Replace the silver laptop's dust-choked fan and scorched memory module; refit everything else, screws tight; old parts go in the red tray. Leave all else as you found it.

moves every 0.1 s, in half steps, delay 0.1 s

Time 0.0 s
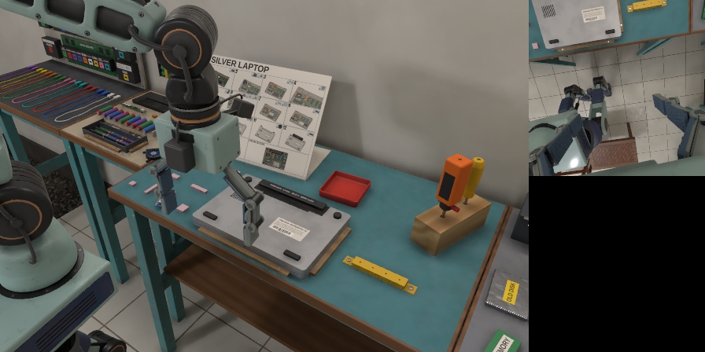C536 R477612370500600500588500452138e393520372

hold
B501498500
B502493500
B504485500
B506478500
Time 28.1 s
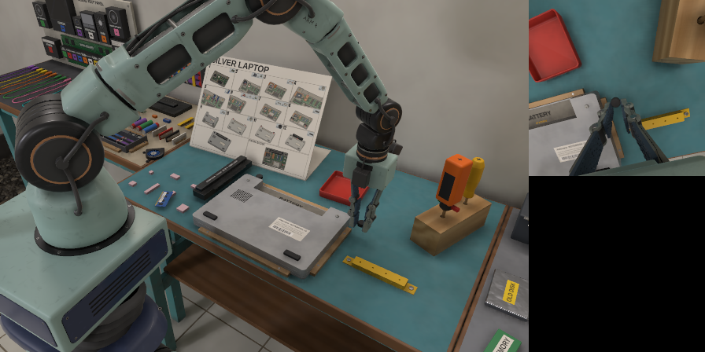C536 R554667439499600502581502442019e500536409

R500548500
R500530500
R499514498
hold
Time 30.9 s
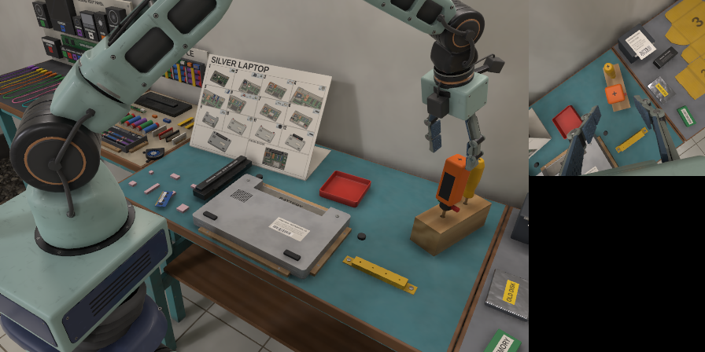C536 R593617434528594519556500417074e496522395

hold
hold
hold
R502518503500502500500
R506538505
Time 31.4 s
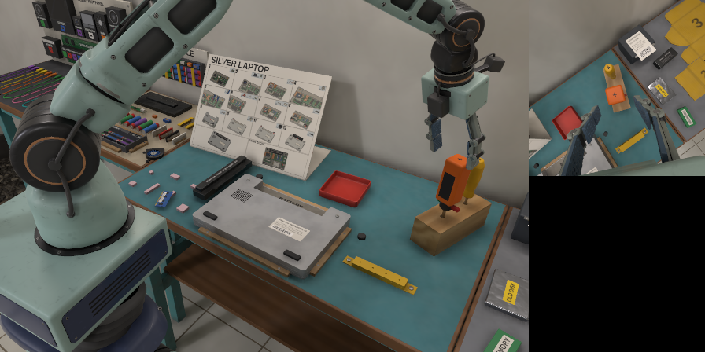C536 R593617434528594519556500417074e496522395

R511566505
R514586505
R514596505
R514596505
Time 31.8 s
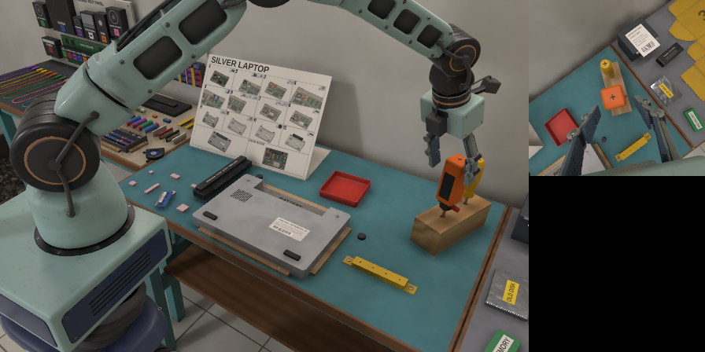C536 R596630435528594519555500417074e500529397

R515580507
R513568508
R510548507
R505530506
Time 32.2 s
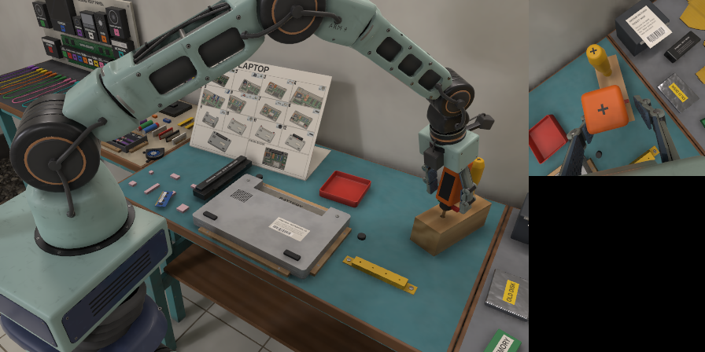C536 R598647436528594519555500417074e507541399

R498512511
R490502517
R487500519
R489500518
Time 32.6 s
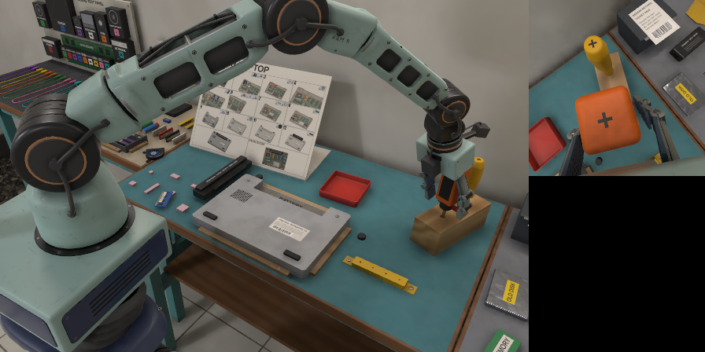C536 R599652439528594519555500417074e508543400

R492500513
hold
hold
hold
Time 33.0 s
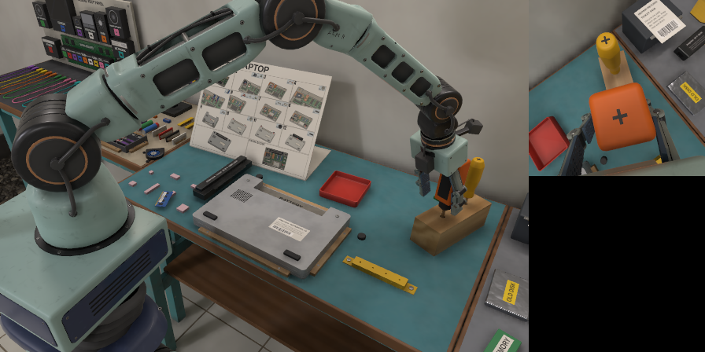C536 R597652441529594519555500417074e507542402

R504488495
R507476490500500500486
R512462486
R512458489
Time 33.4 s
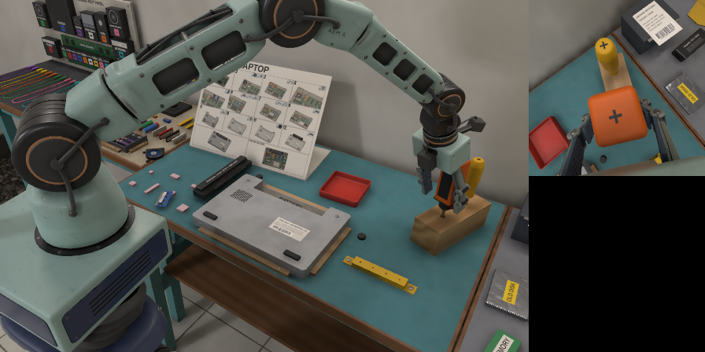C536 R598650440529594519555500417073e506541401

R510462493
R506474495
R502490496
hold
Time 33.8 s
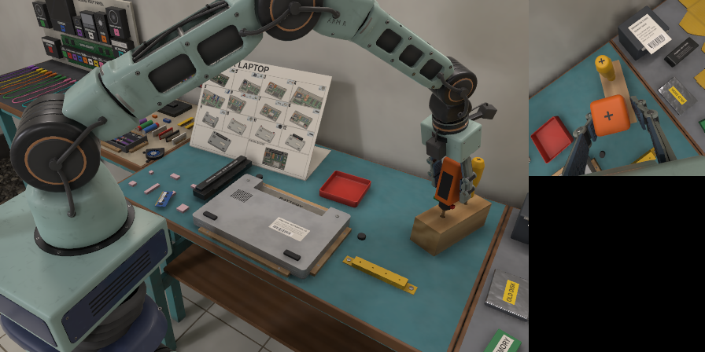C536 R600642438529594519555500417060e506539400

hold
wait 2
R501504504
R502508506
R502510506500498500500
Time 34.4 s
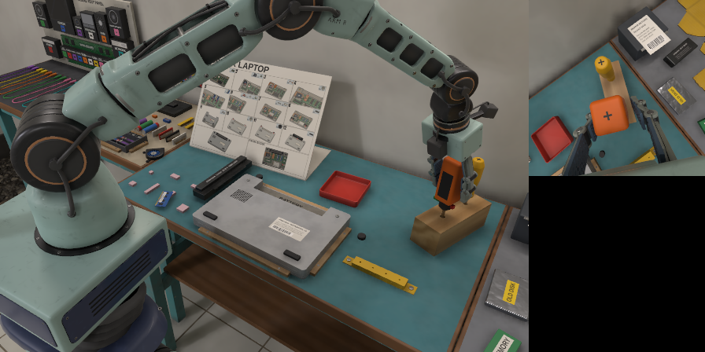C536 R600642438528594519555500417060e506539400

R501508504
hold
hold
R500500500500500500460
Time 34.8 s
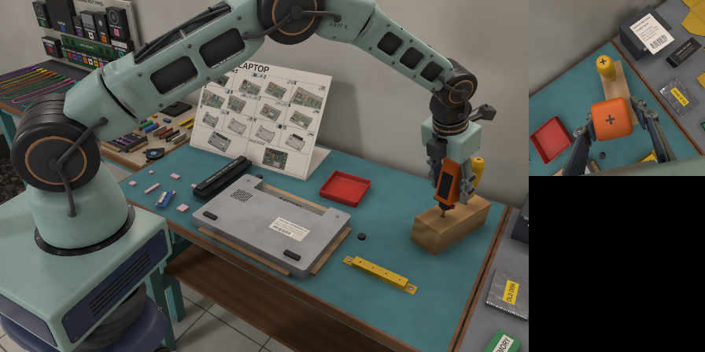C536 R600644439528594519556500417060e506540400

R500500500500500500460
R500502500500500500460
R500500500500500500460
R498500501500500500490
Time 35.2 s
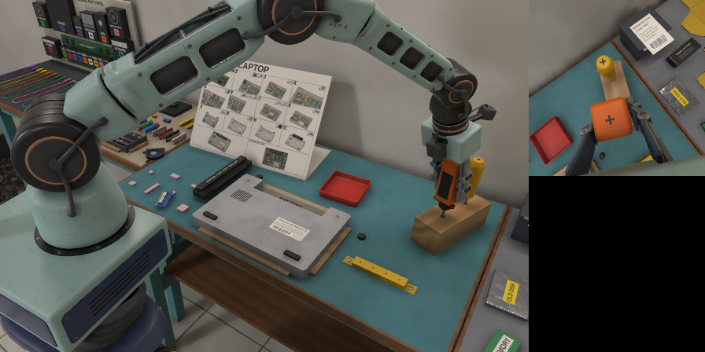C536 R600644439528594519556500417042e506540400

R498500501500500500490
R498500501500500500490
hold
hold
hold
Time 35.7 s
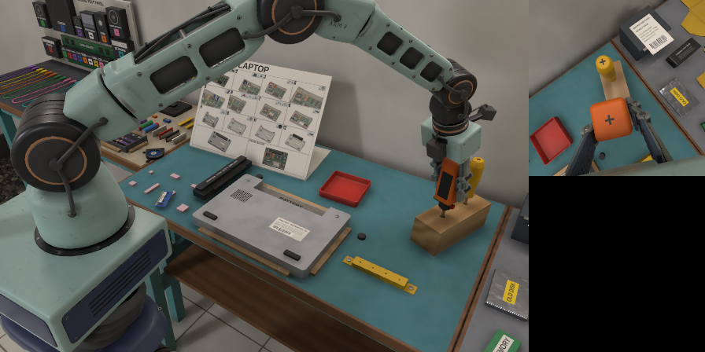C536 R600644439529594519556500417041e506540400

hold
R500480500
R501454502
R501420502
R498404501
R488418501502496499500
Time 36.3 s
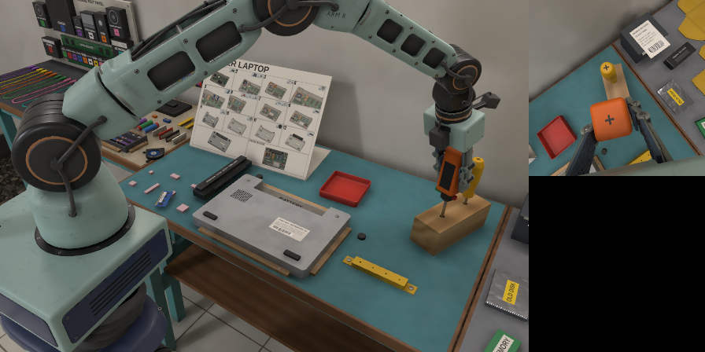C536 R600635439528594519556500417041e504536400

R474440504500494500500
R441476511500490500500
R414496521500486500500
R395508522500482500500
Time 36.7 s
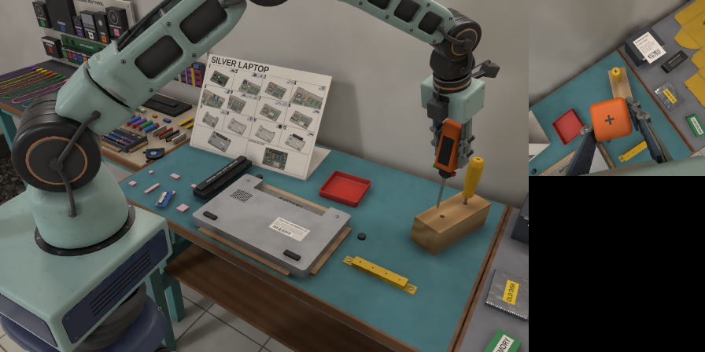C536 R594622441528594521559500420041e498525398

R393508523500480503500
R393510523500480503500
R393510523500482503500
R392512522498482501500
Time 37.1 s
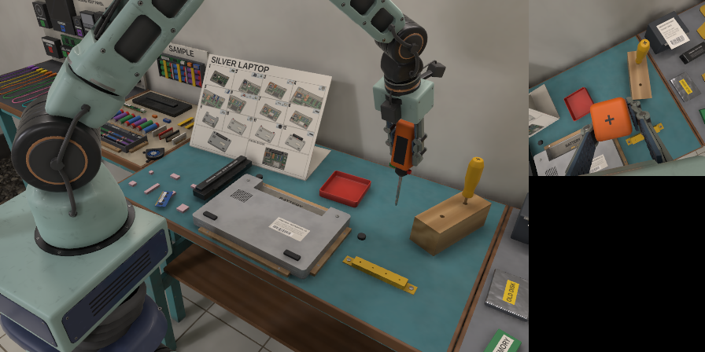C536 R571625446525594524570500429041e487513396

R395512522500482500500
R408518520501482502500
R427524516500486503500
R457528509500492503500
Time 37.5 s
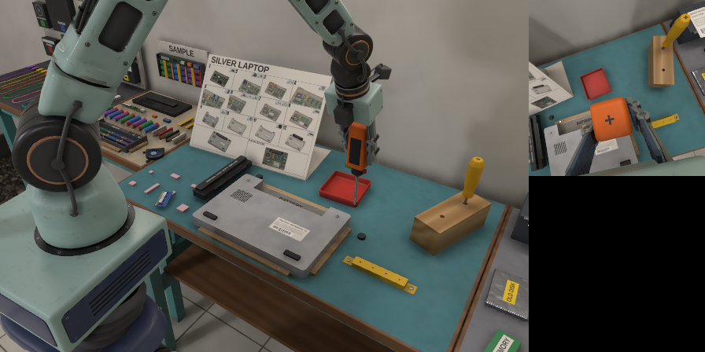C536 R548628450522594528579499439041e478506395

R482526503
R494516499
hold
hold
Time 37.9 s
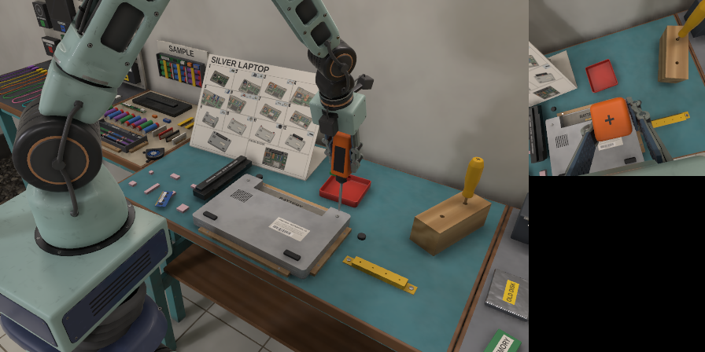C536 R542634452520594528581500442041e479507395

hold
hold
R499508498
R499520498501498502500
R499526498
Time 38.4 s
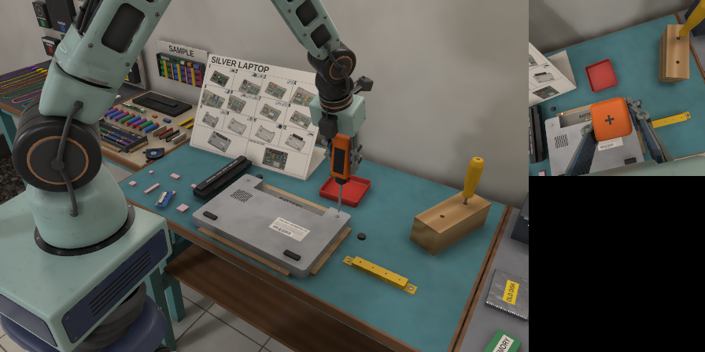C536 R542636451520594528581500442041e479507395

R500520497
R500512497
hold
hold
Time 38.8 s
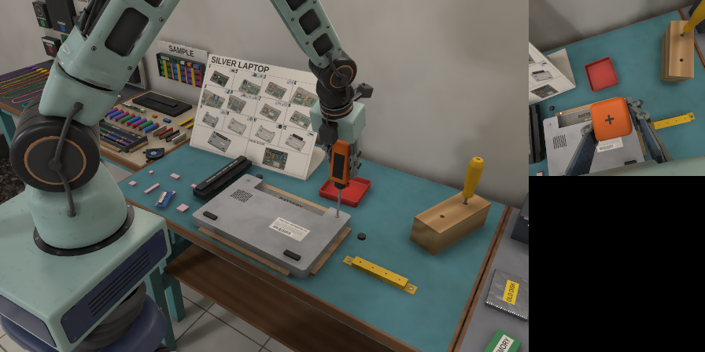C536 R542638451519594529582502442041e482509395

hold
hold
hold
hold
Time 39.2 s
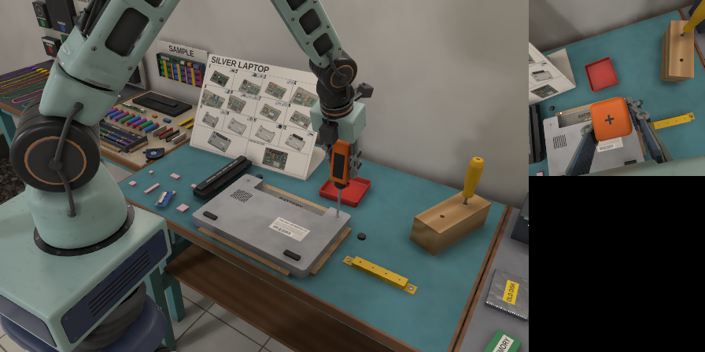C536 R542638451519594529582502442041e482509395

hold
hold
hold
hold
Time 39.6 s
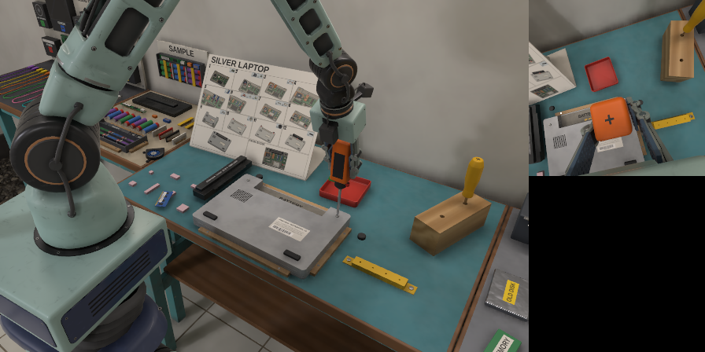C536 R542638451519594529582502442041e482509395

hold
hold
hold
hold
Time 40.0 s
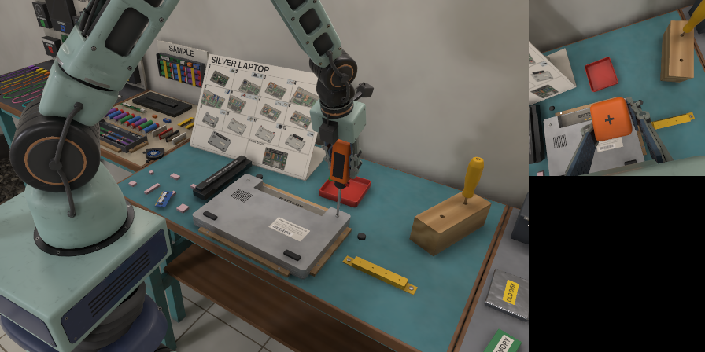C536 R542638451519594529582502442041e482509395

hold
hold
hold
hold
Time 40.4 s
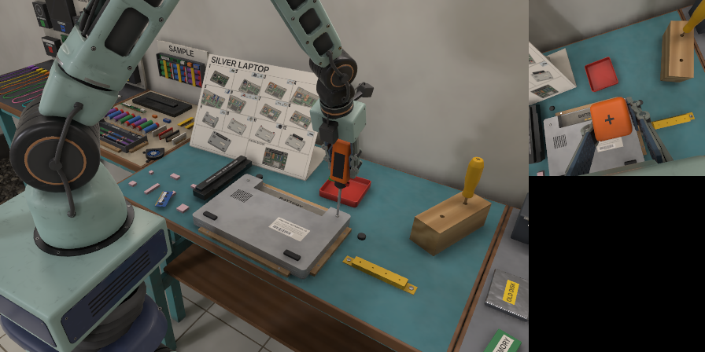C536 R542638451519594529582502442041e482509395

hold
hold
hold
hold
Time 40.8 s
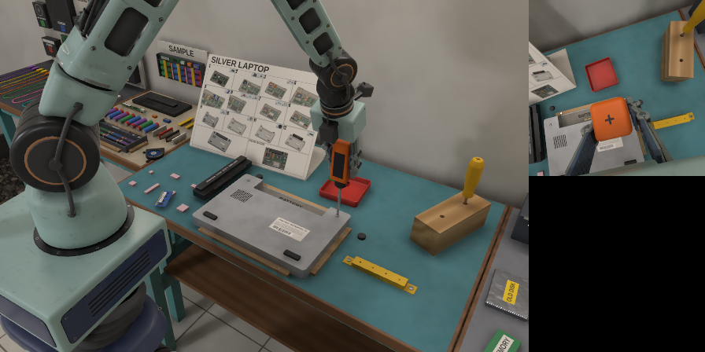C536 R542638451519594529582502442041e482509395

hold
hold
hold
R500508500
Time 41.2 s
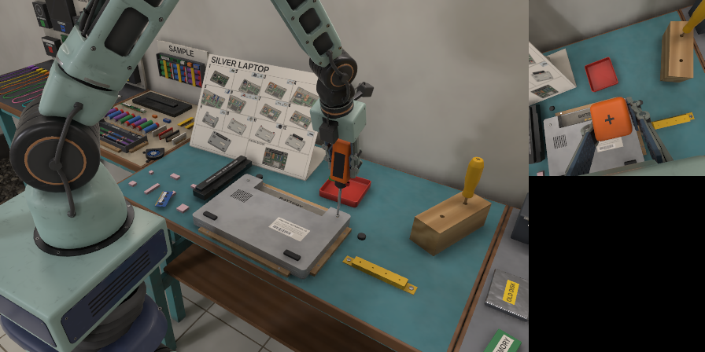C536 R542638451519594529582502442041e482509395

R500498500
R500482500
R498464501
R484454509
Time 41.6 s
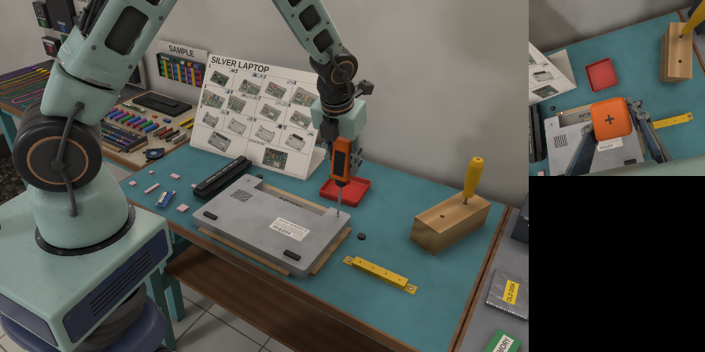C536 R542635451519594529582501442041e481508395

R468458521
R444474538
R427488553
R416498561
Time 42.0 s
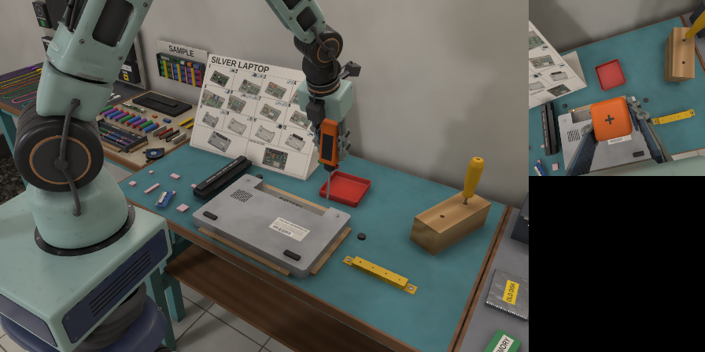C536 R533628457519594529582501442041e473503396

R415498559
R413498561
R413498561
R413498561
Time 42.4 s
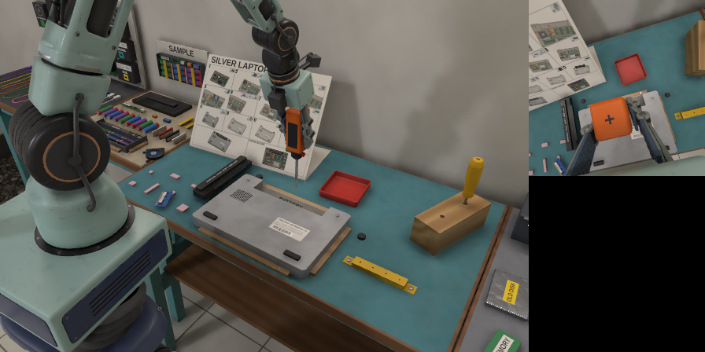C536 R517628469519594529582501442041e463500404

R417498560
R414498562
R418500557501498502500
R429508549
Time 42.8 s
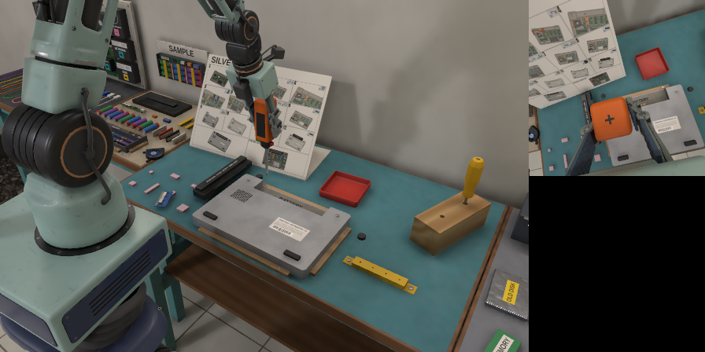C536 R496628484519594529582501442041e452500412

R444516538
R468524523
R487522509
R497514500
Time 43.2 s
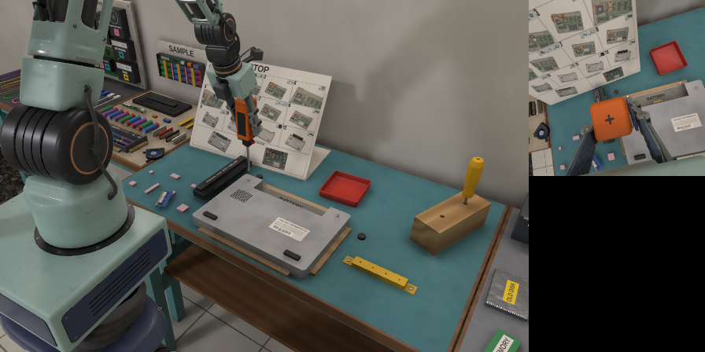C536 R486633491518594529582502443041e446502419

hold
hold
hold
hold
R497508500499502498500
